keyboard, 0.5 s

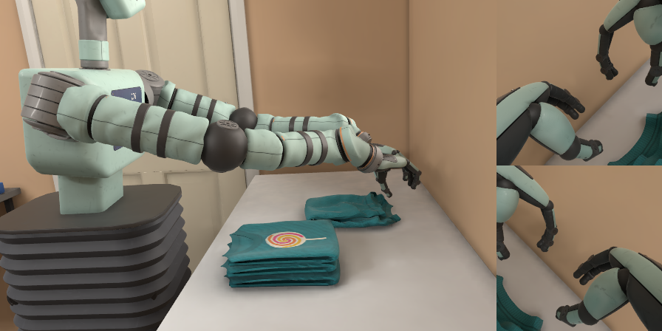R 331 305 920, 31 92 24, 94 -33 6, 43, tips 12 11 105, 18 67 105, 3 67 106. L 349 312 1012, 20 92 -33, -86 33 40, 43, tips 13 -11 104, 18 -67 105, 3 -67 105. Base. Camera 391, -2 23 97, 100 9 0

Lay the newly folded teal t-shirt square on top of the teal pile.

R> a6 r16 w1 j1 x1 L> a8 r16
